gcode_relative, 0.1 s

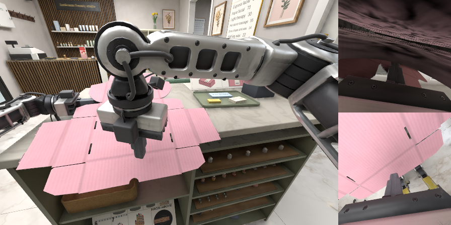R 356 2 912, 15 1 -99, -38 -92 -6, 0. L 631 149 938, 16 -99 -5, 99 16 0, 0. Base. Head -12 27. Camera 130 -18 1120, 87 -18 -45, -20 -98 0

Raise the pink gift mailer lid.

T1 G91 G1 X6.7 Y0.4 Z8.0 A-0.4 B-5.3 C3.8 S0.4
T2 G91 G1 X0.0 Y0.0 Z0.0 A0.0 B0.0 C0.0 S0.4
